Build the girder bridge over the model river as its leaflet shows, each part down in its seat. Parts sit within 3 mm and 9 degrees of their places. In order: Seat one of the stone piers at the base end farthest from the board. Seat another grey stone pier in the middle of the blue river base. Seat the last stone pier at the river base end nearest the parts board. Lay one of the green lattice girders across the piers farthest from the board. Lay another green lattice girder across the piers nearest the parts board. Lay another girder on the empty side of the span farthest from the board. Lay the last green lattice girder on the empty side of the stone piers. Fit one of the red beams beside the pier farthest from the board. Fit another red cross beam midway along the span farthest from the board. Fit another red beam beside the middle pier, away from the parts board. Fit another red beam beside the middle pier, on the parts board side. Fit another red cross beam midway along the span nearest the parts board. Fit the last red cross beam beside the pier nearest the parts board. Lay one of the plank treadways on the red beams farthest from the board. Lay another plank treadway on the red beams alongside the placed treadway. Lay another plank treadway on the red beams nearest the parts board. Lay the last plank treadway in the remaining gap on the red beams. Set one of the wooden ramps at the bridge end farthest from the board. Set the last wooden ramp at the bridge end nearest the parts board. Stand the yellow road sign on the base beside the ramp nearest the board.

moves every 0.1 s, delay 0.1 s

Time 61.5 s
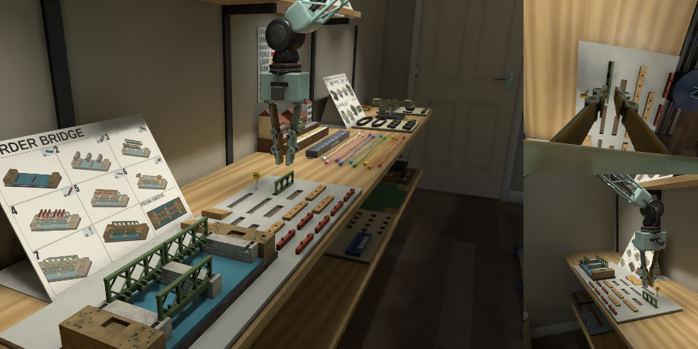C517 R518580556500600498590499456019e602433503

R500515503
R499509500
R499504499
hold
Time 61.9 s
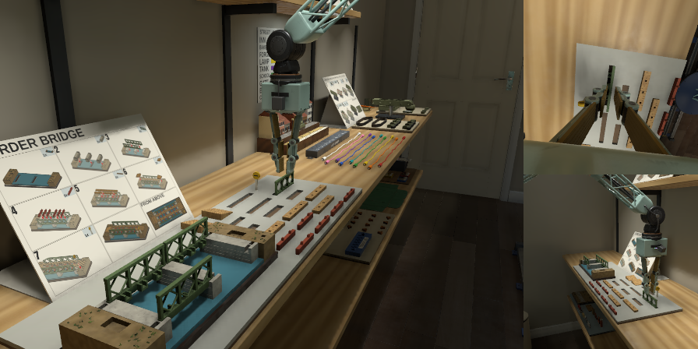C517 R518585557500600500590499456019e600435503

hold
hold
R500504499
R500507499
